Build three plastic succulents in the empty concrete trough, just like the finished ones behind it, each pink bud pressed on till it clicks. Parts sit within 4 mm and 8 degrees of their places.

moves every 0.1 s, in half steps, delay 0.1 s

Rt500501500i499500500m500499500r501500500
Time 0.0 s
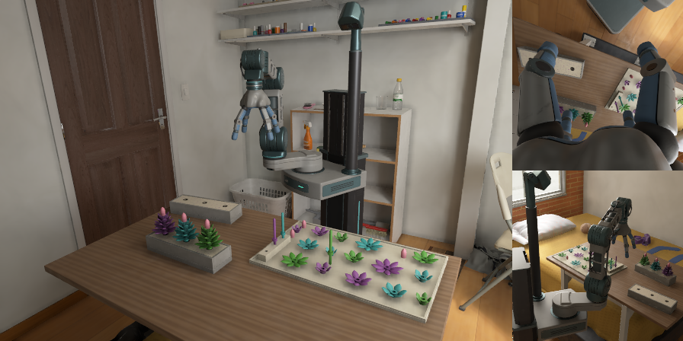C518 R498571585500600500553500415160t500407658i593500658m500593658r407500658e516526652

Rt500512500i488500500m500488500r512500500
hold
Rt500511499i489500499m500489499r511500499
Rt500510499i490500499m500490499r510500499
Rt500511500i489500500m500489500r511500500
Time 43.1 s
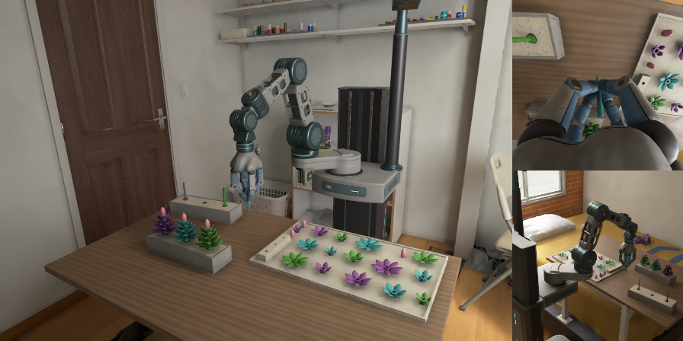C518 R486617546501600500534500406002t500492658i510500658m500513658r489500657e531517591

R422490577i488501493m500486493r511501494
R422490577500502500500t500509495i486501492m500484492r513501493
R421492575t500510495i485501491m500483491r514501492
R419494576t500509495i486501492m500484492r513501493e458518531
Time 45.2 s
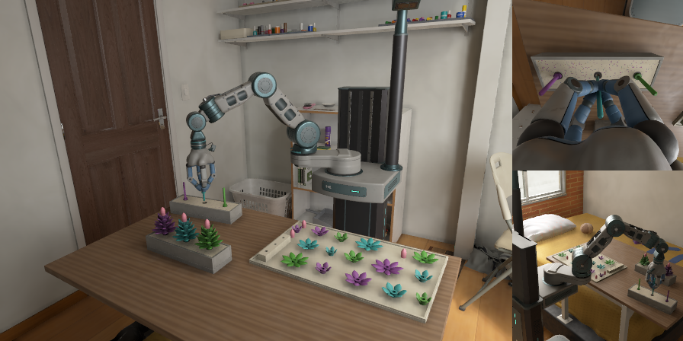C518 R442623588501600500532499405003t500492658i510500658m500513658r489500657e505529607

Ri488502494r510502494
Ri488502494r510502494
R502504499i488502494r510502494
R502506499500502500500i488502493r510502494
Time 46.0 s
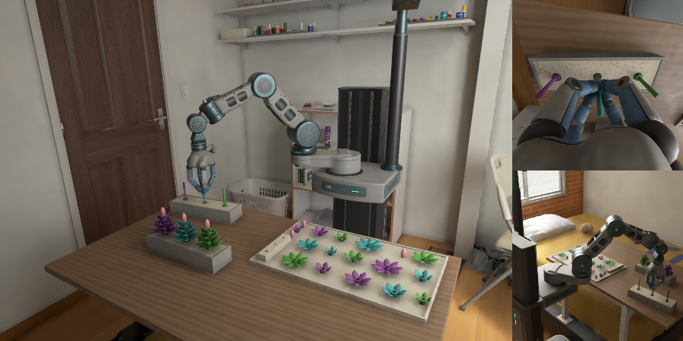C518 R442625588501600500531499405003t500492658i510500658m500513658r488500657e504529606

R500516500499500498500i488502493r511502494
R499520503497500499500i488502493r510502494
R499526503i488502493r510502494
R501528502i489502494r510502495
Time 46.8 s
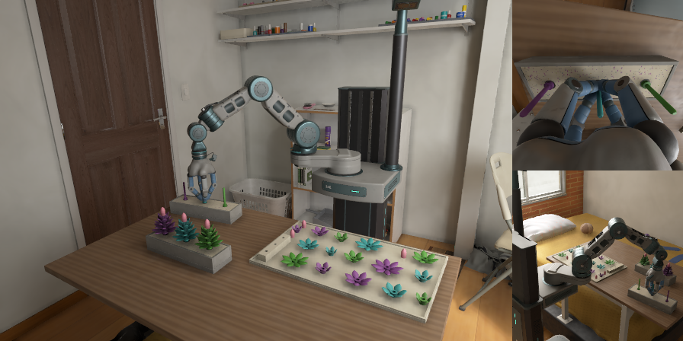C518 R442634588502600499532498405003t500491658i510500658m500513658r488500657e501532606

Rt500497500i503500500m500503500r497500500
Rt500495500i505500500m500505500r495500500
Rt500486499i512500499m500511499r487500500
Rt500489499i509500499m500508499r491500500
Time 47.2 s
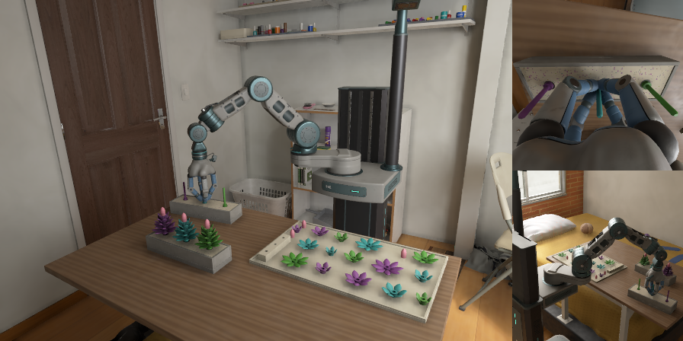C518 R442634588501600499532498405009t500488658i513500658m500516658r486500657e501532606

Rm500503499r496500500
Rt500499500i501500500m500499500
hold
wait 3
R500484500
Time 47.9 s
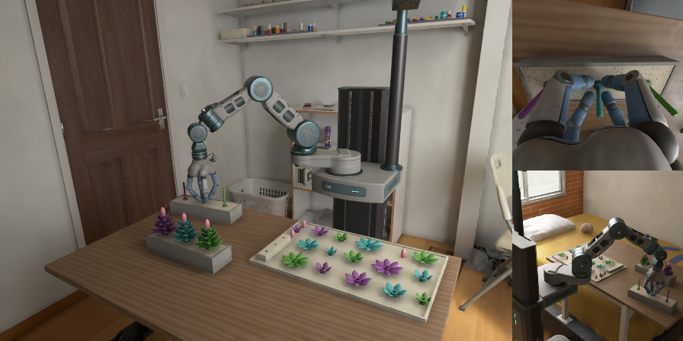C518 R442634588501600499532498405024t500478657i521500657m500522658r479500657e501532606

R500466500
R500442500
R502424499
R508418493502500499500
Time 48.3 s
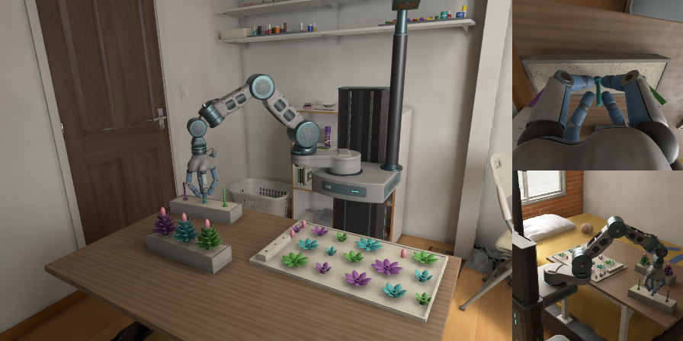C518 R442627588501600498531498405024t500478657i521500657m500522658r479500657e504530607

R517424486t500494500i506500500m500506500r494500500
R540442466502498499500t500482500i518500500m500518500r482500500
R564464447t500471500i529500500m500529500r471500500
R579486437500496500500t500472500i529500500m500529500r471500500
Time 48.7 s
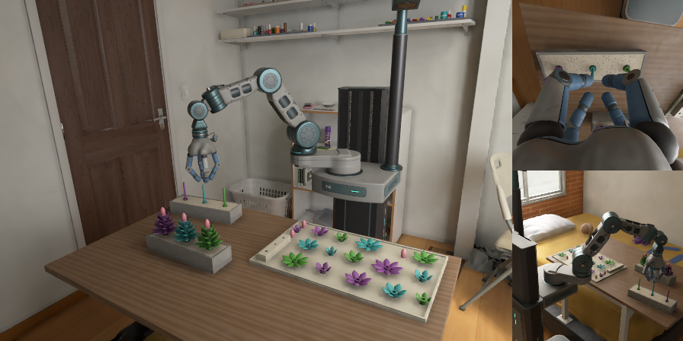C518 R447612585501600499532499405036t500472657i527500657m500527658r473500657e511524606

R583502432
R583512432499496498500e544484489
R585514431
R584514434499498498500i502500500r498500500
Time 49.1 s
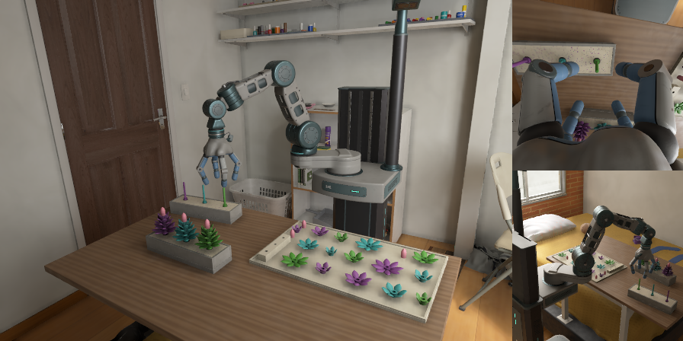C518 R464611571501600499534499406090t500445658i554500657m500554658r446500657e523519603

R583516432
R585516431500496500500
R584516434
R583514432499496498500
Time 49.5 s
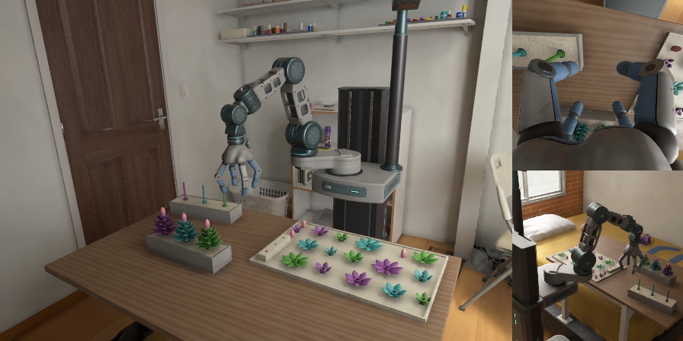C518 R483614556501600499536499407092t500444657i555500657m500555658r444500657e531516599

R585516431499496498500
R585516431
R583514432500496500500
R584514434
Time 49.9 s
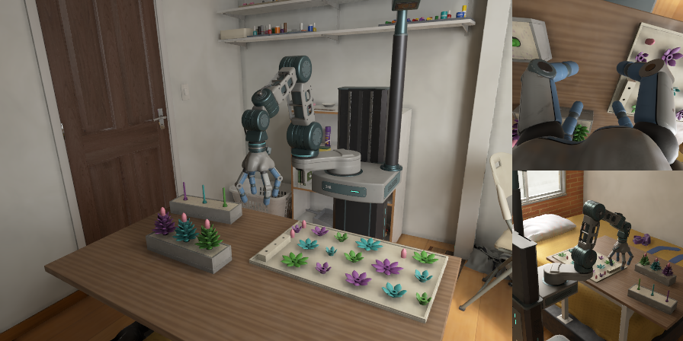C518 R501618541501600499538499407092t500444657i556500657m500556658r444500657e537515592

R584516434500498500500
R585516431500496500500
R583516432
R583516432500496500500
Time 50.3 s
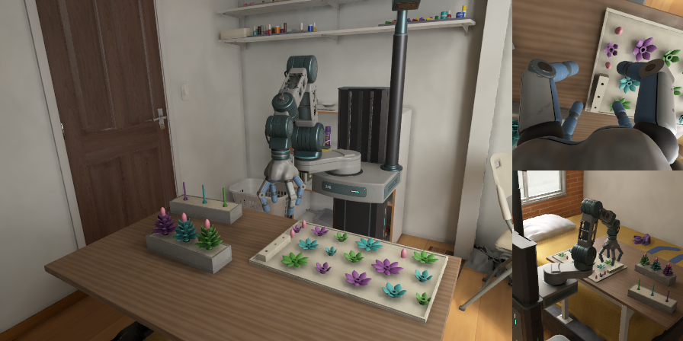C518 R519621527500600500540499408092t500444657i556500657m500556658r444500657e542516583

R583514432
R585514431
R583516432497496499500
R584516434
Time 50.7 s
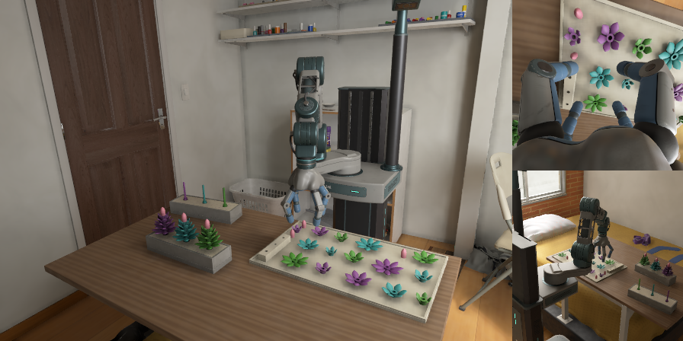C518 R538625512500600500542500409092t500444657i556500657m500556658r444500657e548517570

R584516434500496500500e532518438
R583516432
R583516432500498500500
R583514432500496500500
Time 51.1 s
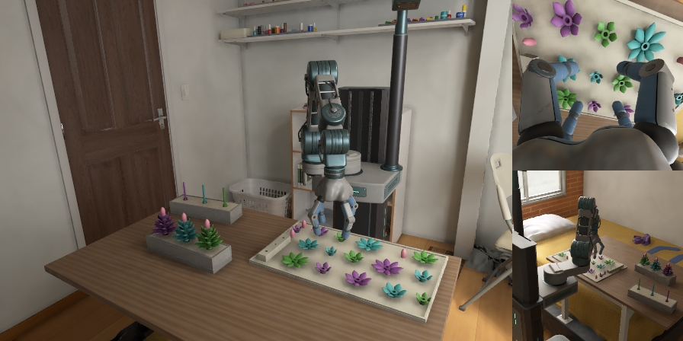C518 R556628498500600500544500410092t500444657i556500657m500556658r444500657e555521556

R583516432
R582520433
R579524437497498499500
R568530445497496499500
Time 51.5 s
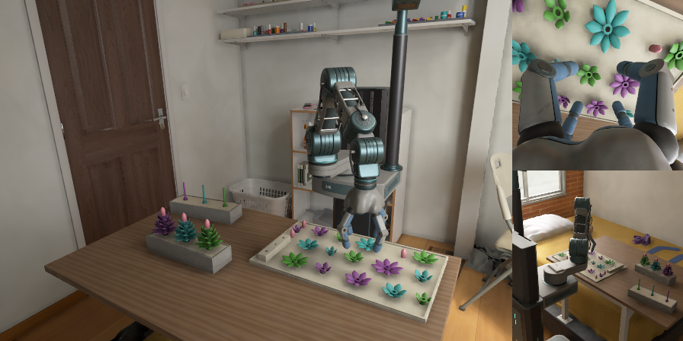C518 R574632483500600501545501411092t500444657i556500657m500556658r444500657e566526542

R552534459
R533534472
R515530487
R504518495
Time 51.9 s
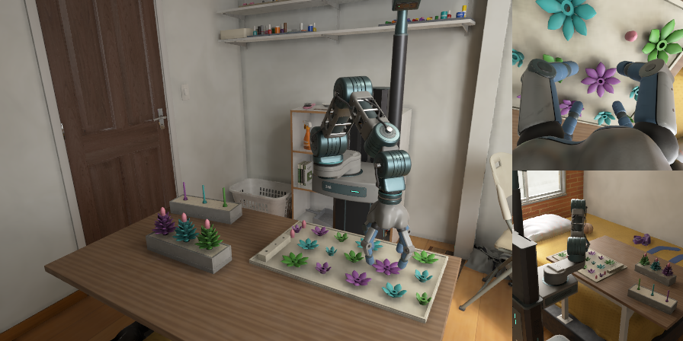C518 R586639474500600500547500412092t500444657i556500657m500556658r444500657e574533532

hold
hold
hold
hold
hold
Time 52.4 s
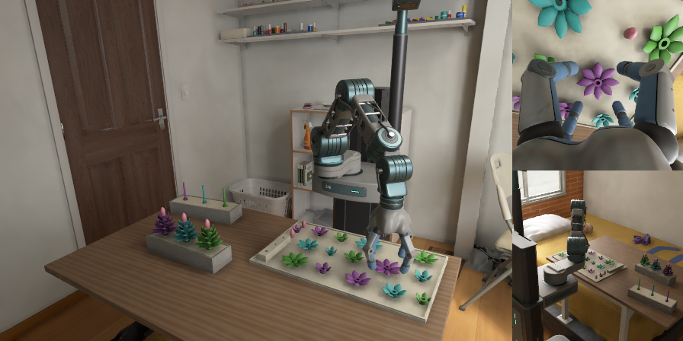C518 R587641473500600500547500412092t500444657i556500657m500556658r444500657e574534531

hold
R499506503501498502500
R502512503
R503518501
R500520500
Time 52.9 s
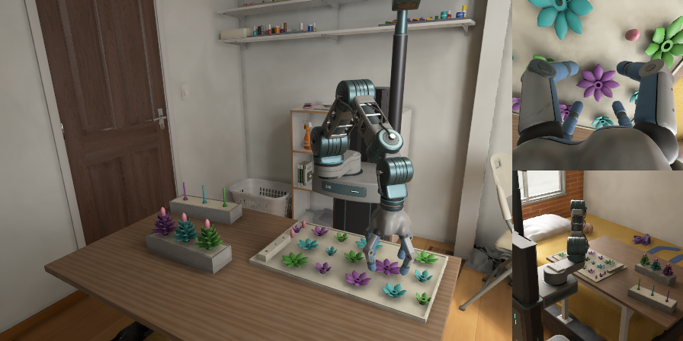C518 R587643474500600500548500412092t500444657i556500657m500556658r444500657e575535530

R498516501
R500512500
R500506500
hold
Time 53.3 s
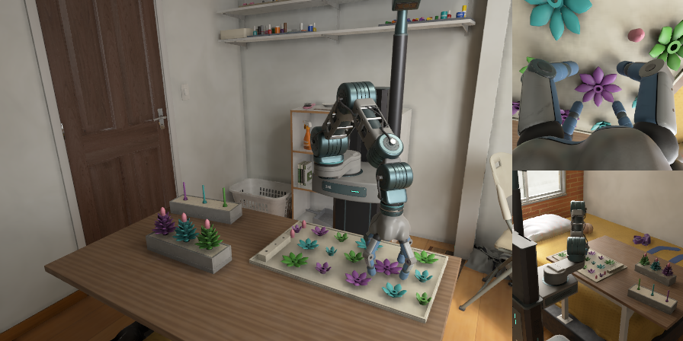C518 R587646474499600500548500412092t500444657i556500657m500556658r444500657e575536529

hold
Rt500505500i495500500m500495500r505500500
hold
Rt500505500i495500500m500495500r505500500
Rt500505500i495500500m500495500r505500500
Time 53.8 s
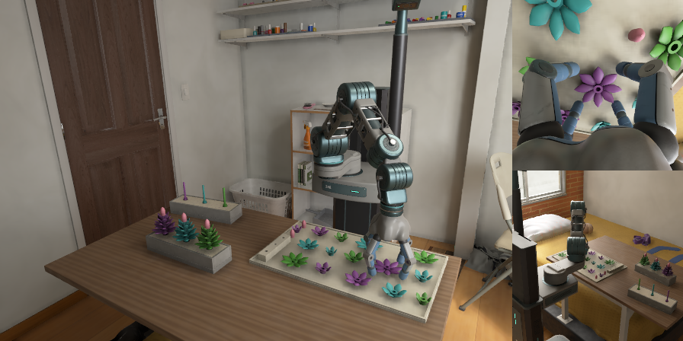C518 R587646474499600500548500412086t500448658i553500657m500553658r447500657e575536529

Rt500501500i499500500m500499500r505500500
Rt500503499i496500499m500495499
Ri495500499m500494499
Rr504500499
hold
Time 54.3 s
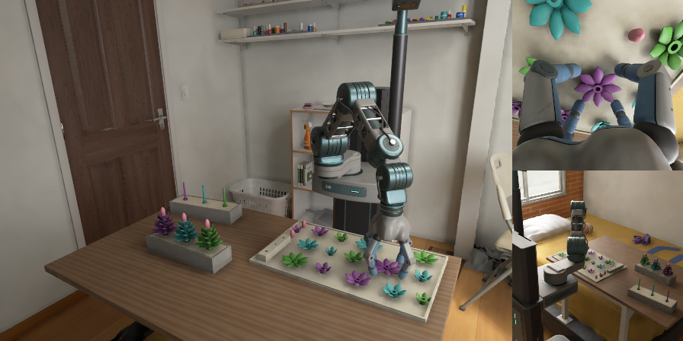C518 R587646474499600500548500412082t500450657i551500657m500551658r449500658e575536529

hold
R500482500
R498464504
R483452514
R461446529
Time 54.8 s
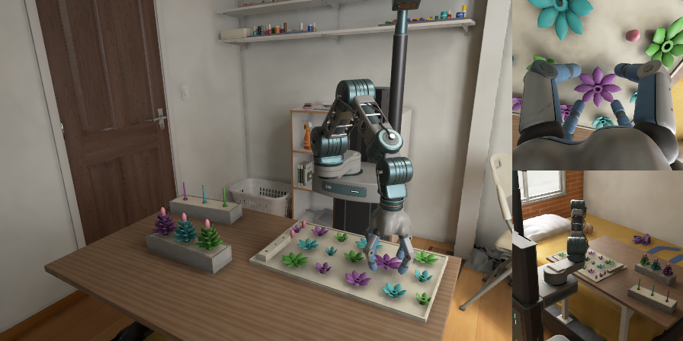C518 R587641474499600500548500412082t500450657i551500657m500551658r449500657e575534530

R437454547502502499500
R422466561502504499500
R413476565
R411482566500502500500
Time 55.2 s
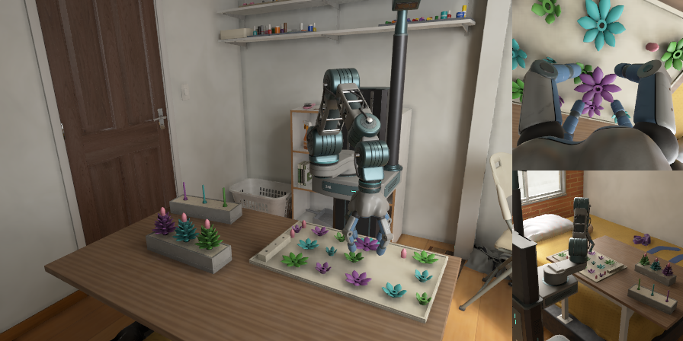C518 R573632485500600500546500411082t500450657i551500657m500551658r449500657e566526541

R409484567
R410484569500502500500
R412484568503504501500
R411484566503504501500
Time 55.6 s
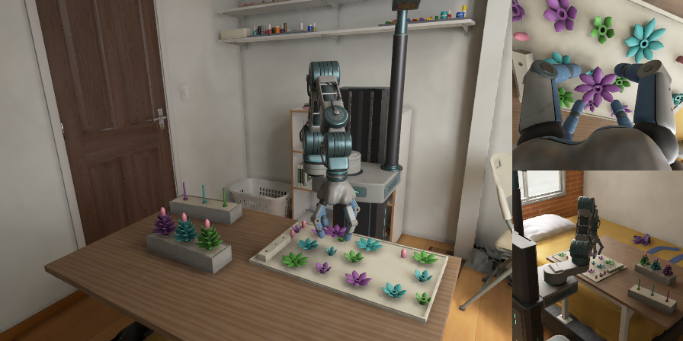C518 R553629499500600499545499411082t500450657i551500657m500551658r449500657e555521555

R411484566
R412484568500502500500e459490565
R412484568500504500500
R411484566
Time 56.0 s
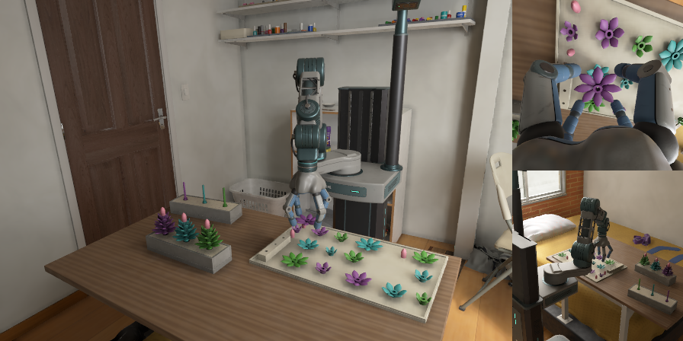C518 R534625514500600500543500410082t500450657i551500657m500551658r449500657e547518569

R411484566501502502500
R411484566501502502500
R412484568500504500500
R411484566
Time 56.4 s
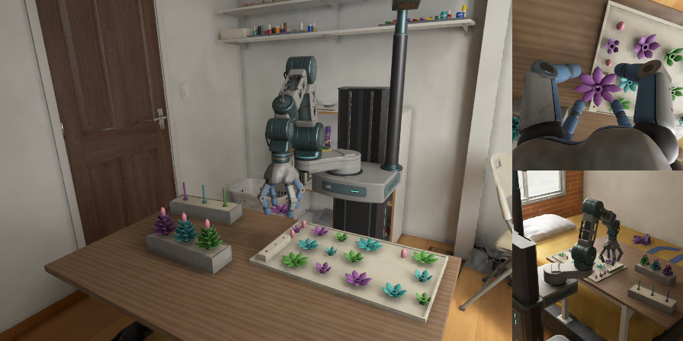C518 R514622528500600500542500409082t500450657i551500657m500551658r449500657e540516581

R411484566501504502500
R411484566
R411484566
R411484566500502500500
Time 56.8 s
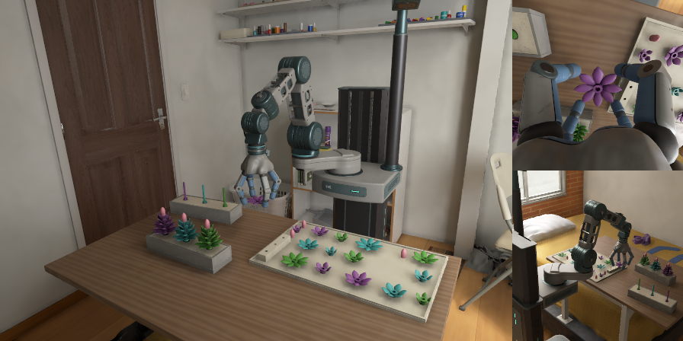C518 R495619543500600500540500408082t500450657i551500657m500551658r449500657e535516590

R412484568500504500500
R412484568
R411484566501504502500
R411484566
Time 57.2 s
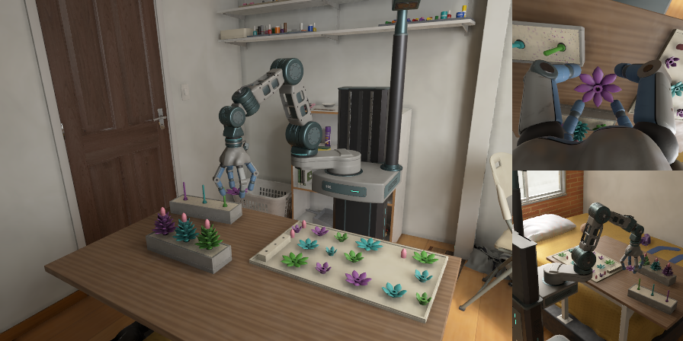C518 R476615557500600500538500408082t500450657i551500657m500551658r449500657e528517596

R411484566
R411484566500502500500
R411486566500504500500
R411486566501504502500
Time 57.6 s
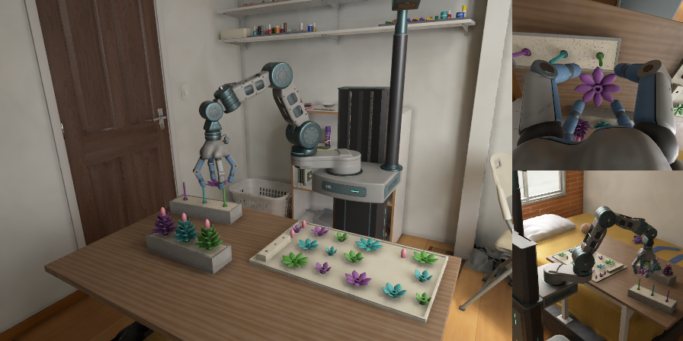C518 R456611572500600500536500407082t500450657i551500657m500551658r449500657e519520600

R413484565
R412484568501504502500
R412490568
R413496565
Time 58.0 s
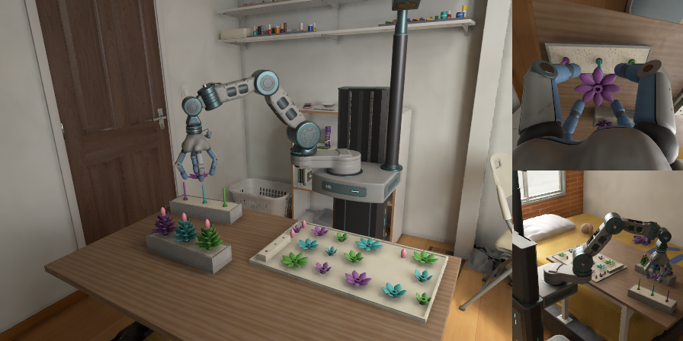C518 R437608586500600500534500406082t500450657i551500657m500551658r449500657e507527604

R423508555501502502500
R438520544
R460528527499502503500
R480528514
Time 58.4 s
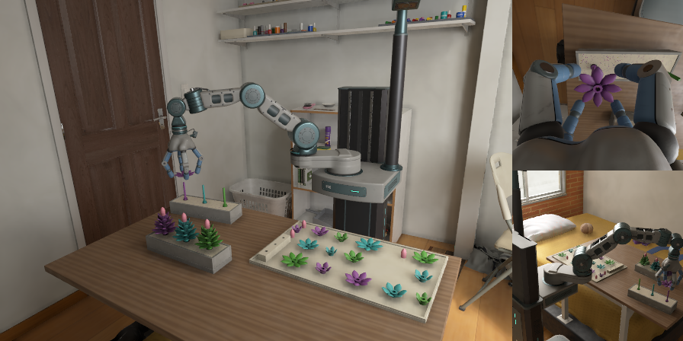C518 R422611598500600500533500406082t500450657i551500657m500551658r449500657e494538607

R493516504
hold
hold
hold
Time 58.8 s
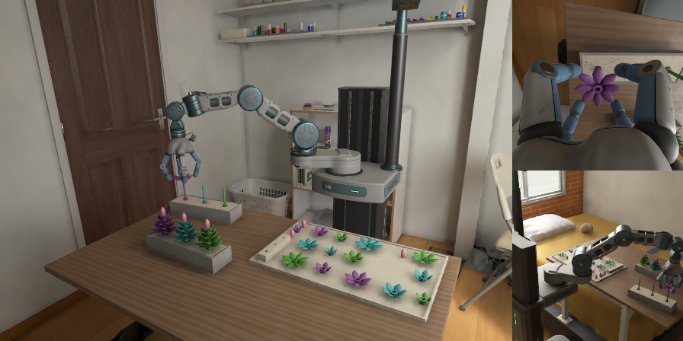C518 R421614599499600500533500405082t500450657i551500657m500551658r449500657e492541608

R500500500
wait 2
R503504501
R503508501
R501512502
R500514500
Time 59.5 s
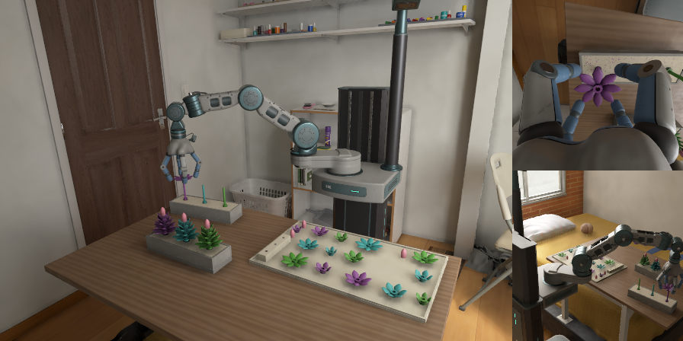C518 R421615599499600500533500405082t500450657i551500657m500551658r449500657e492540608

R500512500
R500512500
R500514500
R500520500
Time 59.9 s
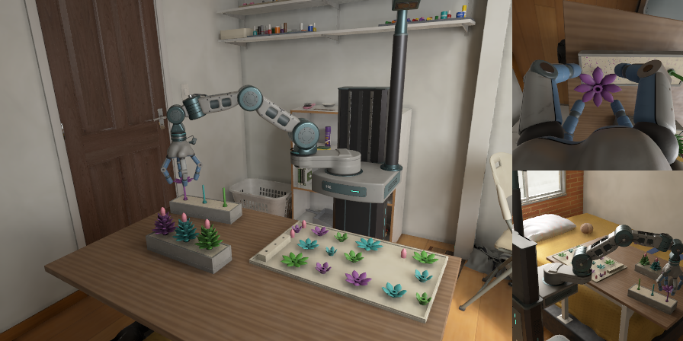C518 R421618599499600500533500405082t500450657i551500657m500551658r449500657e492541608

R500528500
R500534500e495512507
R500540500
R501540502
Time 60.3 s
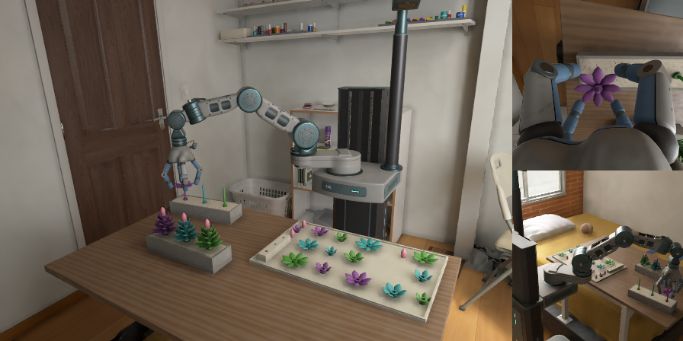C518 R421624599499600500533500405082t500450657i551500657m500551658r449500657e491543609

R502538499
R500534500
R500522500
R500512500
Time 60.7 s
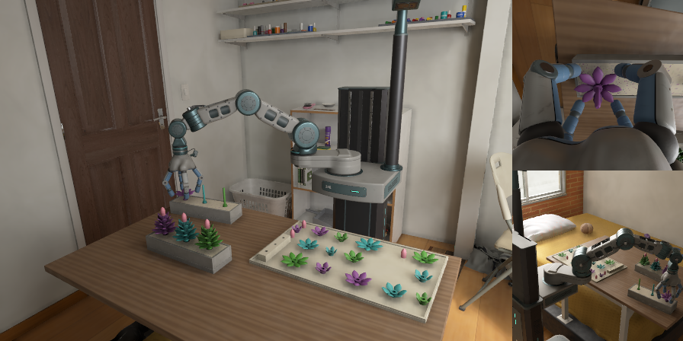C518 R421632599499600500533500405082t500450657i551500657m500551658r449500657e490545609

R500506500
R500504500t500502500i497500499m501496499r503500499
Rt500501500i499500500m500499500r501500500
Rt500499500i501500500m500501500r499500500
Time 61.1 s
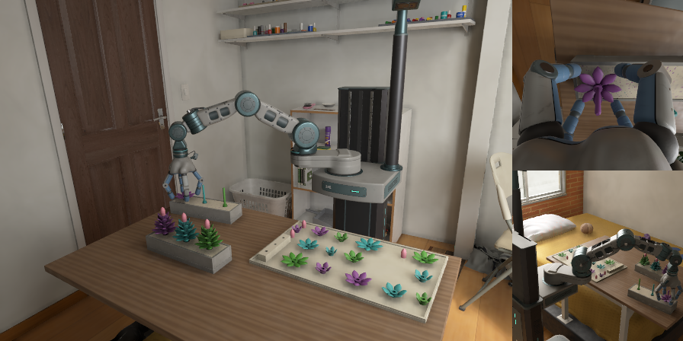C518 R421634599499600500533500405082t500449657i551500657m500551658r449500657e489546609

Rt500497500i503500500m500503500r497500500
Rt500495500i505500500m500505500r495500500
hold
Rt500497500
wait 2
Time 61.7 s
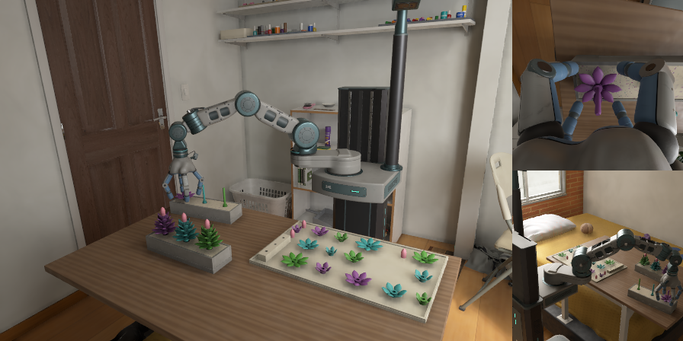C518 R421634599499600500533500405093t500444657i556500657m500556658r444500657e489546609

Rr499500500
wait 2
R500484500
R502466499
R508442493
R516428484t500505500i495500500m500495500r505500500
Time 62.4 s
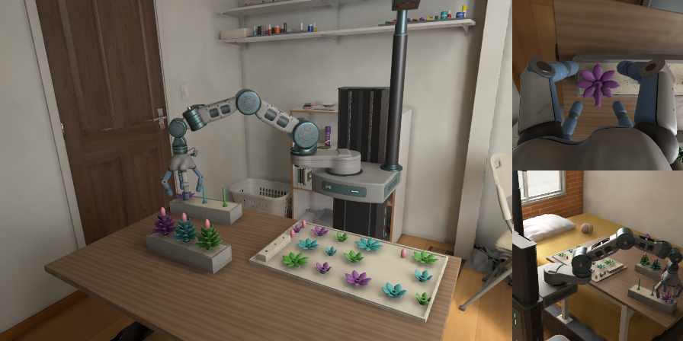C518 R421629598499600500532500405093t500444657i556500657m500556658r444500657e490545609

R537428463
R556440445t500505500i495500500m500495500r505500500
R571458430t500505500i495500500m500495499r505500500
R576476423i495500500m500495499r505500500
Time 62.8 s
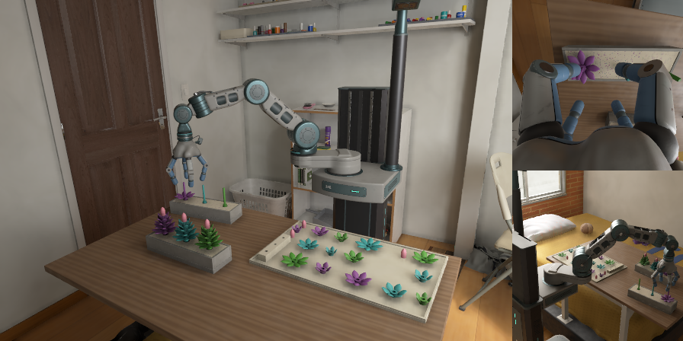C518 R430615590498600500532500405084t500449657i552500657m500552658r448500657e498535606

R577490422i495500500m500495500r505500500
R577500422i498500500m500498500r502500500
R579506421t500503500i496500500m500496500r505500500
R579508421t500501500i500500501m500500501r501500500
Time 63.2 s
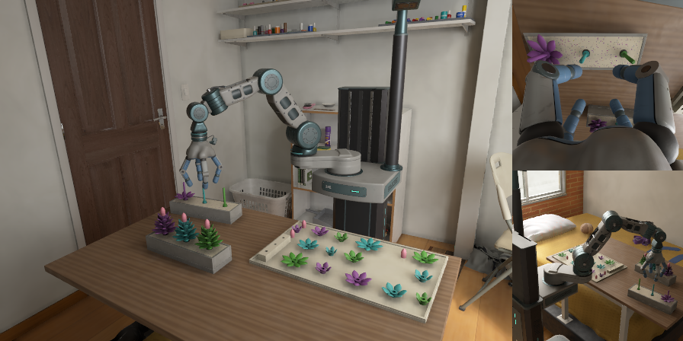C518 R447613573498600500532500405076t500452657i547500657m500547657r452500657e510526600

R578510423497500499500i501500500m500501500r499500500e538484481
R578512423t500499500i501500500m500501500r498500500
R577512424
R578512419499498498500
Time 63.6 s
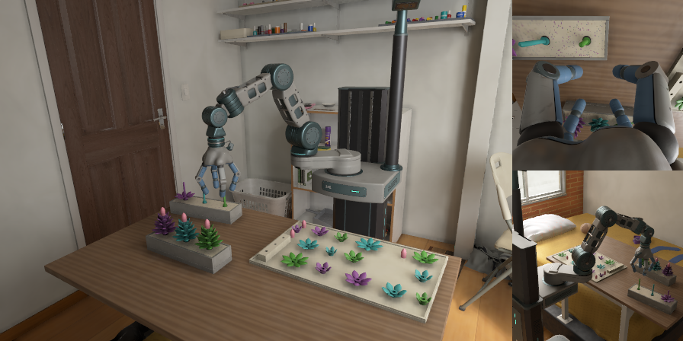C518 R464616556498600499532499405075t500453657i547500658m500547657r453500657e519522595

R579512421
R578512423
R577512422498500501500
R577512422
